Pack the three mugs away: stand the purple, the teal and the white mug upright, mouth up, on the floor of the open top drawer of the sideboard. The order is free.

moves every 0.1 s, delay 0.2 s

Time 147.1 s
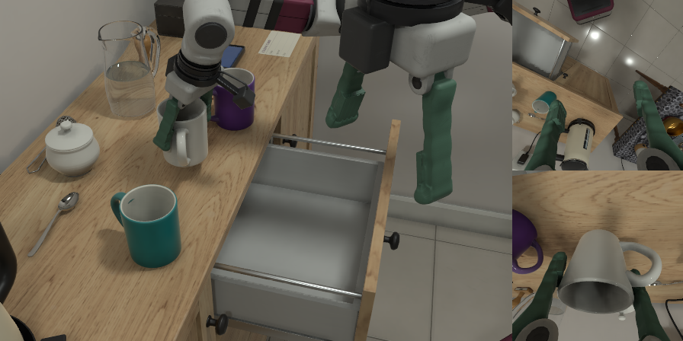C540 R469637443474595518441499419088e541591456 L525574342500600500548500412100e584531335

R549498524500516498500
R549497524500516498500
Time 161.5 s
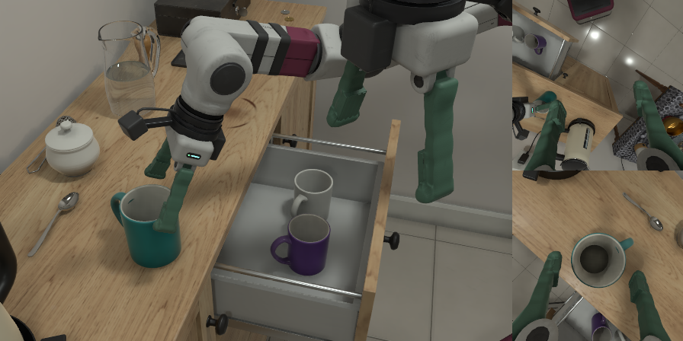C540 R464636395458590490476500597100e538594433 L525573342500600500548500412100e584530335

R494512499499500501470
R497506499
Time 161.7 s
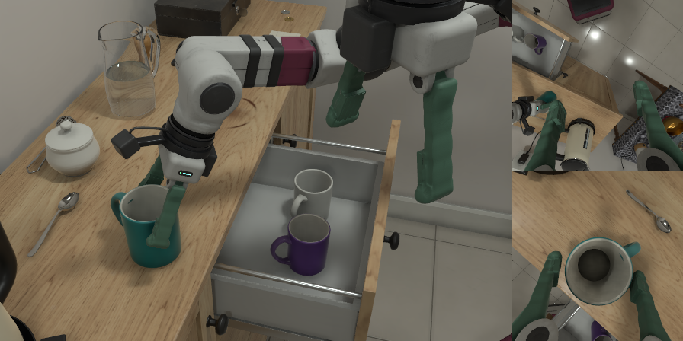C540 R461641394458590490476500597100e537593430 L525573342500600500548500412100e584530335

R500503500500500500500
R500500500
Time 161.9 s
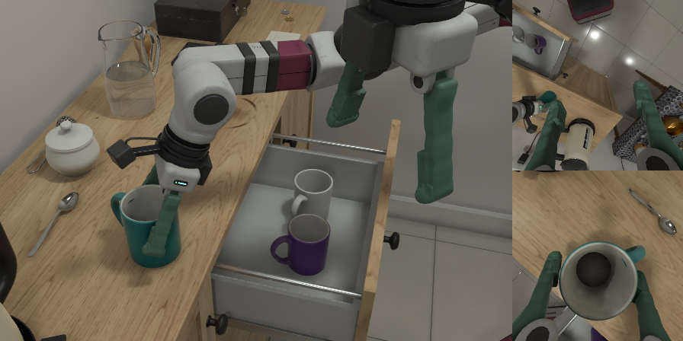C540 R460644394458590490476500597100e537592428 L525573342500600500548500412100e584530335

hold
hold
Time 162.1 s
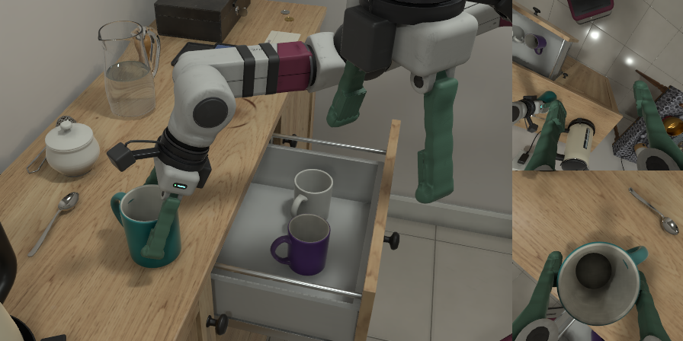C540 R460645394458590490477500597096e537592428 L525573342500600500548500412100e584530335

hold
hold
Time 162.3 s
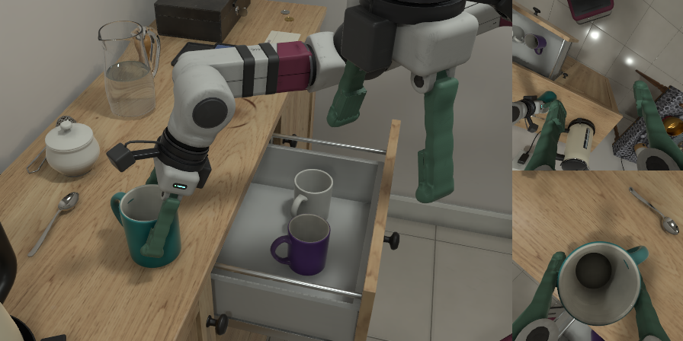C540 R460645394458590490476500597090e537592428 L525573342500600500548500412100e584530335

R500499500
R500493500
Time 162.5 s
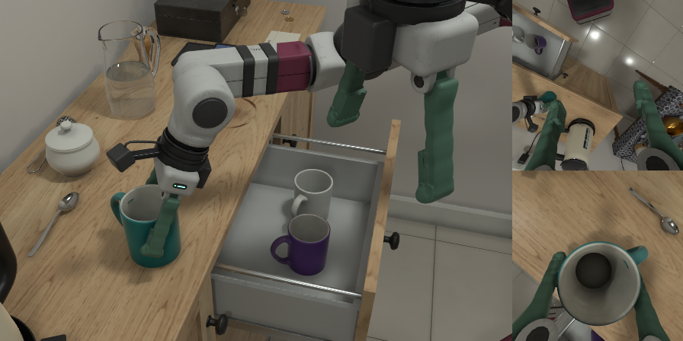C540 R460645394458590490476500597089e537592428 L525573342500600500548500412100e584530335

R500487500
R501482500
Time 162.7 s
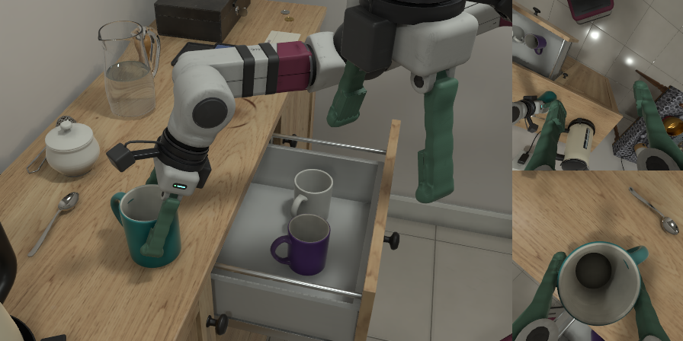C540 R460645394458590490477500597088e537592428 L525573342500600500548500412100e584530335

R501480500
R501486500
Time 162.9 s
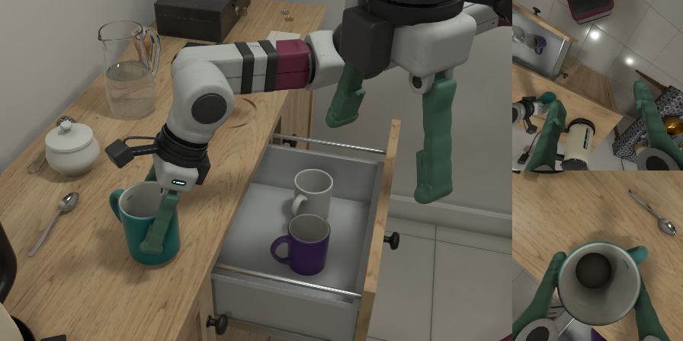C540 R460643394458590490476500597088e536592428 L525574342500600500548500412100e584530335

hold
hold
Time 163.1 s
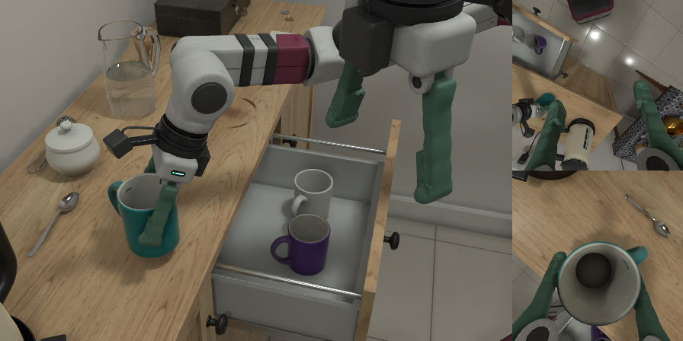C540 R460639394458590490476500597088e536591429 L525573342500600500548500412100e584530335

hold
R510498503500497500500
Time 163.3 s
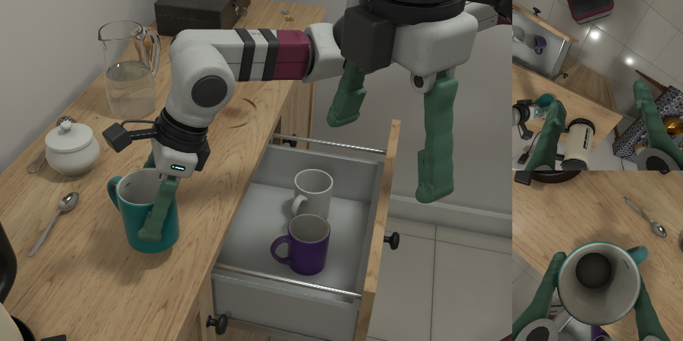C540 R460638394458590490476500597088e536591429 L525573342500600500548500412100e584530335

R522497507500494501500
R535497512500490501500
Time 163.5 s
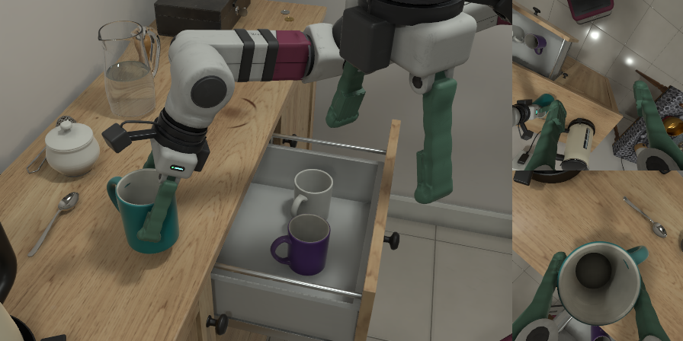C540 R460638394458590490477500597088e536591429 L525574342500600500548500412100e584530335

R545498515500486500500
R549498516500483499500
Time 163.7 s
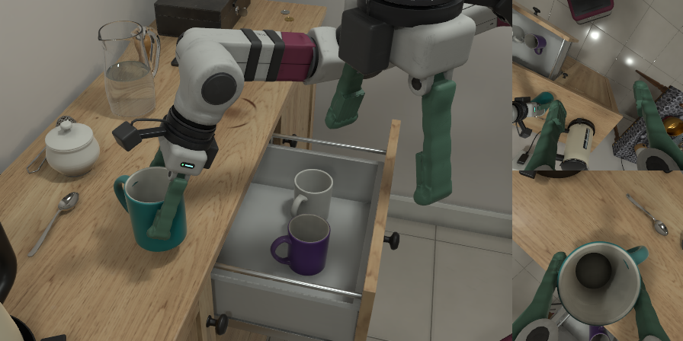C540 R464637395457590488472500596088e538596434 L525574341500600500548500412100e584530335

R550498515500481499500
R548499514500481499500
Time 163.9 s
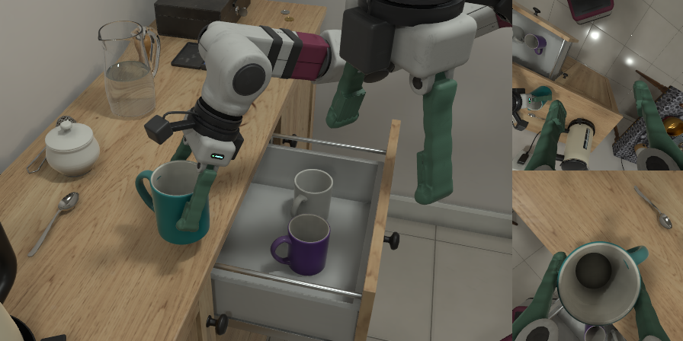C540 R474637398458589484463499593088e543602443 L525574342500600500548500412100e584530335

R547499514500481498500
R547498515500481499500
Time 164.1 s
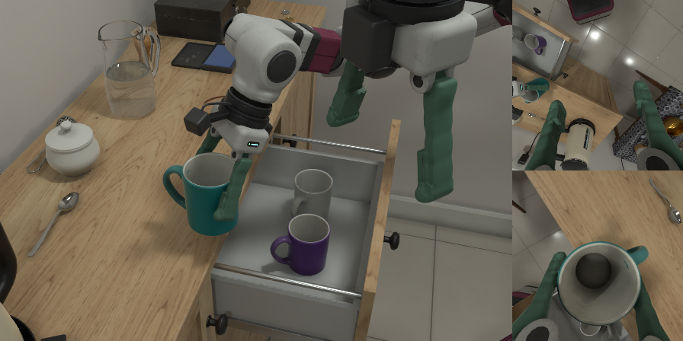C540 R482636401460589479453500589088e548605452 L525573342500600500548500412100e584530335

R547500515501481499500
R547508514501481499500
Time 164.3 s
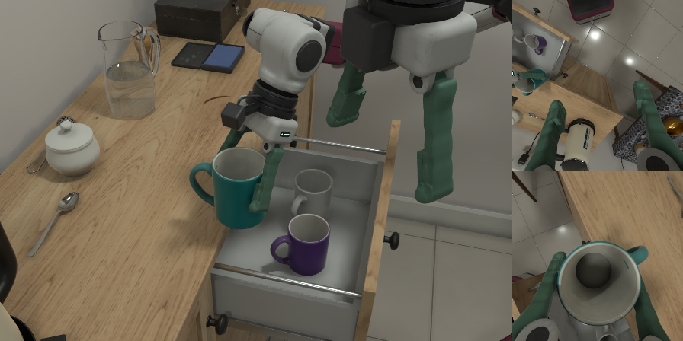C540 R494636404465590473439500579088e553605461 L525573342500600500548500412100e584530335

R544518513500481499500
R535532511499482499500
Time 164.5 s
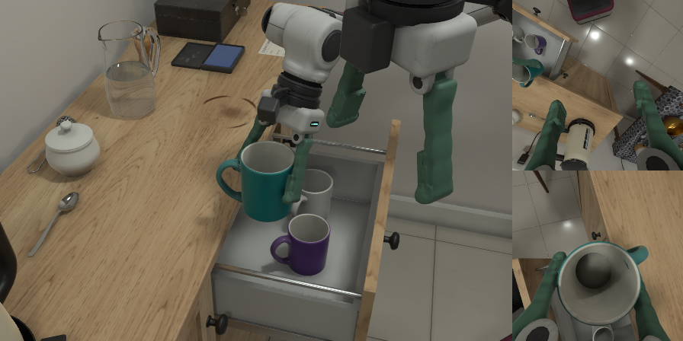C540 R505636408469590469428499569088e558604469 L525573342500600500548500412100e584530335

R524543508500484499500
R513550504500490500500
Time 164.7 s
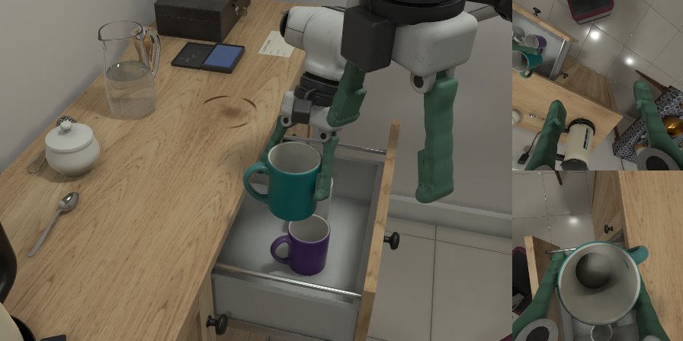C540 R512639410473590466421499561088e564604476 L525573342500600500548500412100e584530335

R505552502500496500500
R502552501
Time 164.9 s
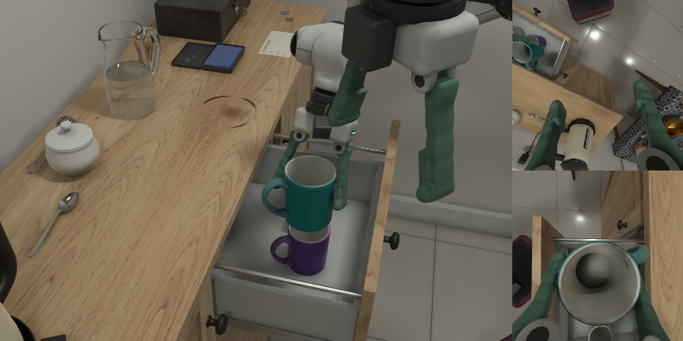C540 R520650412479590461412500548088e571608477 L525573342500600500548500412100e584530335

R501552500
R501552501
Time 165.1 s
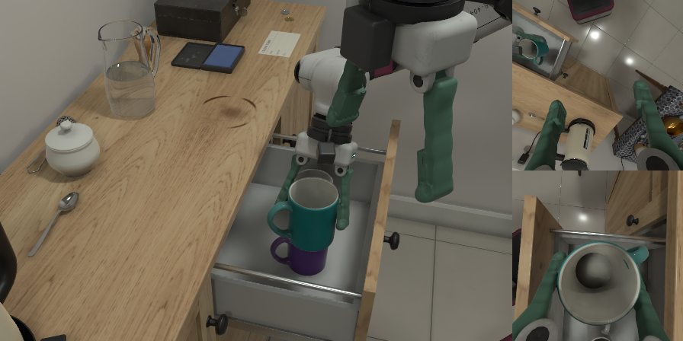C540 R521662412481590460410500544088e576614474 L525573342500600500548500412100e584530335

R501551501
R500547501
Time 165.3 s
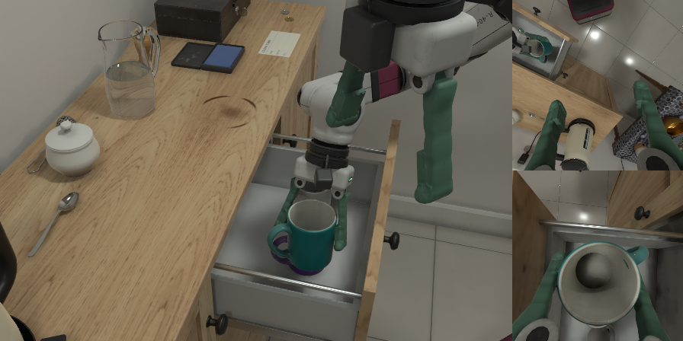C540 R521673412481590460410501544088e579620469 L525573342500600500548500412100e584530335

R500541500
R500531500
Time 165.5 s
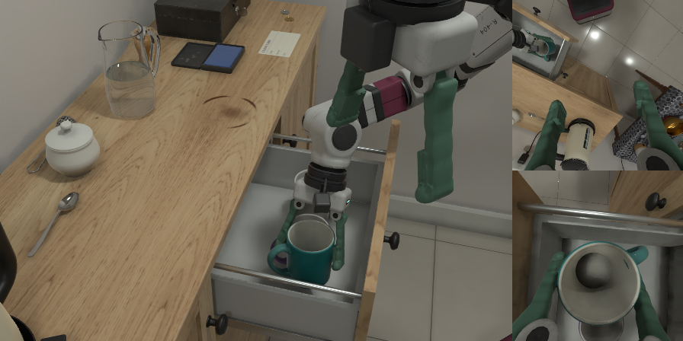C540 R521685412481590460410501544088e582623465 L525573342500600500548500412100e584530335

R500521500
R500511501
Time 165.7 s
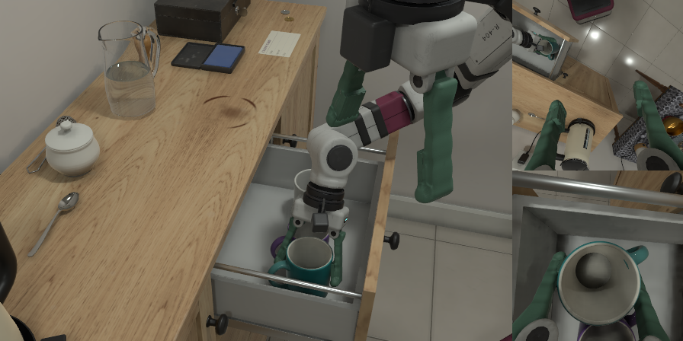C540 R521695412481590460410501544088e582626460 L525573342500600500548500412100e584530335

R500505501500500501512
R500502500
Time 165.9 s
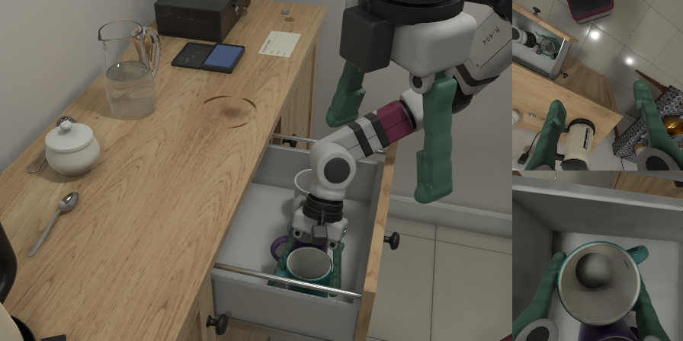C540 R521700412481590460410501544088e582627457 L525573342500600500548500412100e584530335

hold
R500501500500500499500
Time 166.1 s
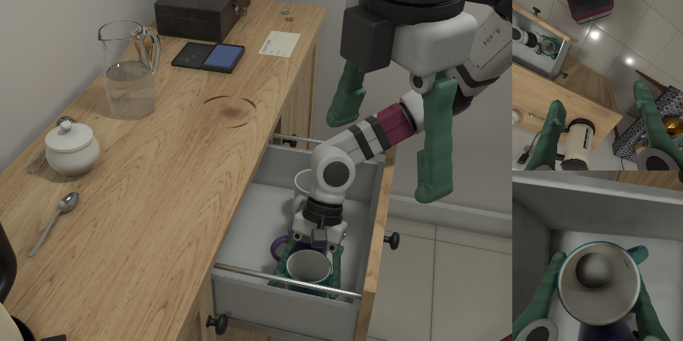C540 R521701412480590460410500544088e581627457 L525573342500600500548500412100e584530335

hold
hold
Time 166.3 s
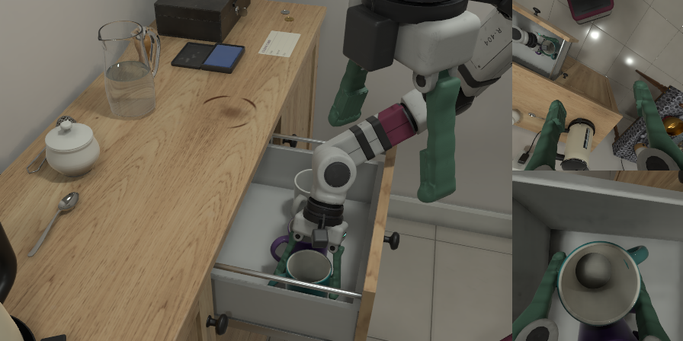C540 R521701412480590461410499544089e581627456 L525573342500600500548500412100e584530335

hold
hold
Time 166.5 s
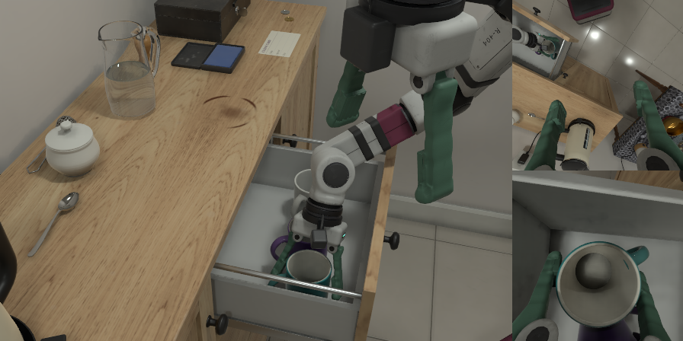C540 R521702412481590460410500544100e581627456 L525573342500600500548500412100e584530335

hold
hold
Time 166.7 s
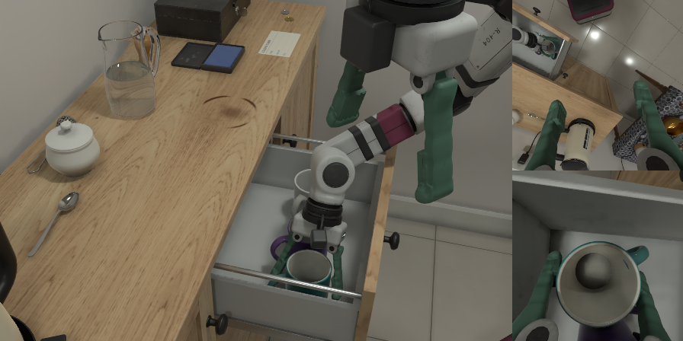C540 R521701412481590460410500544100e581627456 L525573342500600500548500412100e584530335

R500490500
R500478500
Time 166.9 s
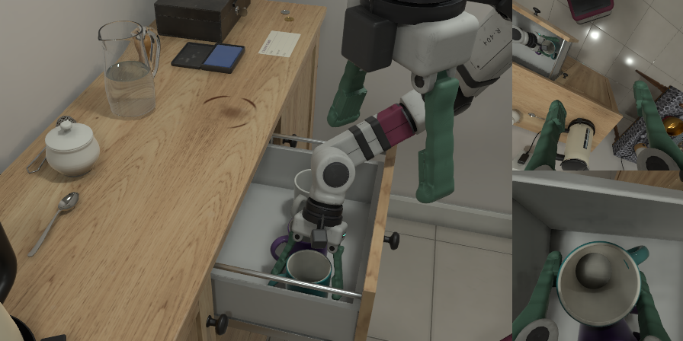C540 R521701412481590460410500544100e581627456 L525573342500600500548500412100e584530335

R500465500
R500456500
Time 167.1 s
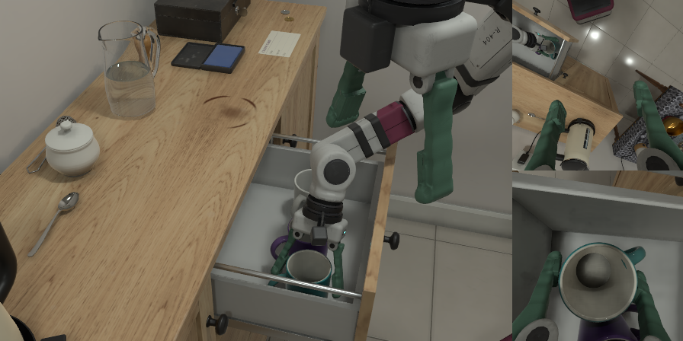C540 R521700412481590460410500544100e582627457 L525573342500600500548500412100e584530335

R500450500
R500448500
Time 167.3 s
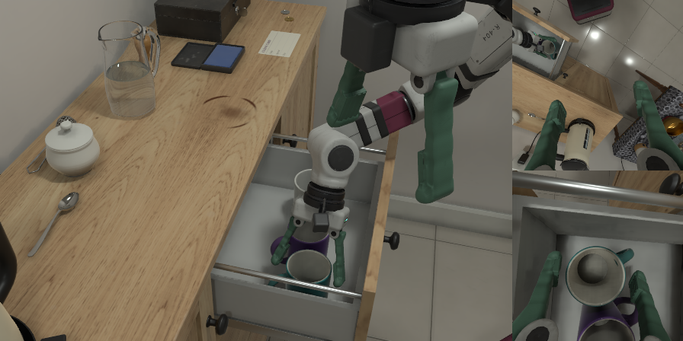C540 R521692412480590461410500545100e582625461 L525573342500600500548500412100e584530335

R500448500
R500448499
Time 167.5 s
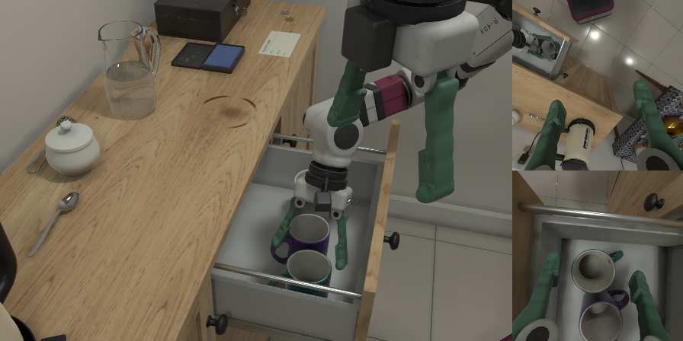C540 R521682413480590461411500545100e581622466 L525573342500600500548500412100e584530335

R500451499
R500456499
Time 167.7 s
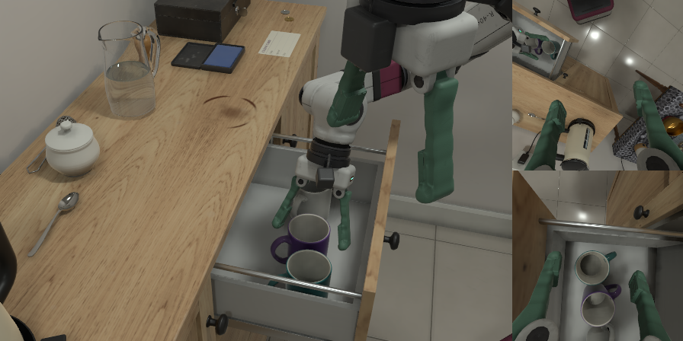C540 R521670413480590461411500545100e579618471 L525573342500600500548500412100e584530335

R499466499
R499476499
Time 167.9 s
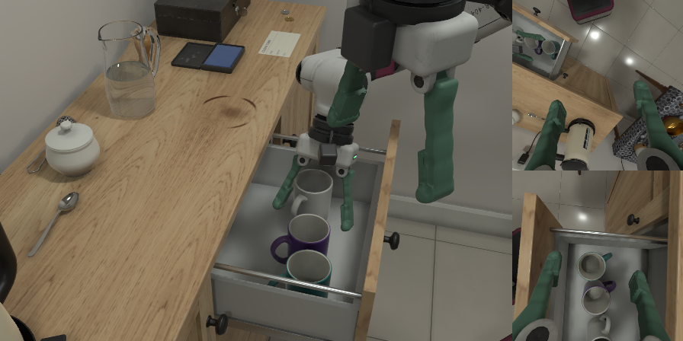C540 R521657413480590461410500545100e575613475 L525573342500600500548500412100e584530335

R500488500
R500496500
